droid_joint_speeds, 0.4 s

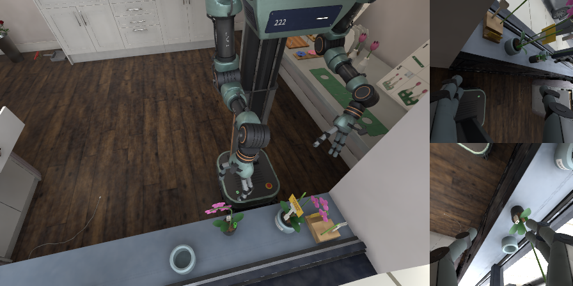R joints -6 -4 105 -19 -91 -33, 419 -276 185, 14 -25 -96, 86 51 0, 83, tips 0 -51 145, 12 49 147, -12 49 147. L joints -29 8 115 45 -63 90, 340 135 193, 36 -57 -73, -1 -79 61, 126, tips 0 75 145, 12 -74 147, -12 -74 147. Torso joints 916. Base. Camera 731 -401 844, -61 13 -78, 21 98 -1

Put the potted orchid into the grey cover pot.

[0.46, 0.05, -0.99, 0.03, 0.49, 0.19, 0.34, 0.000, 0.000, 0.000, 0.000, 0.000, 0.000, 0.000, 0.000, 0.000, 0.00, 0.00, 0.00, 0.00, 0.00, 0.00, 0.00, 0.000, 0.000, 0.000, 0.000, 0.000, 0.000, 0.000, 0.000, 0.000, 0.000, 0.000, 0.000, 0.000]
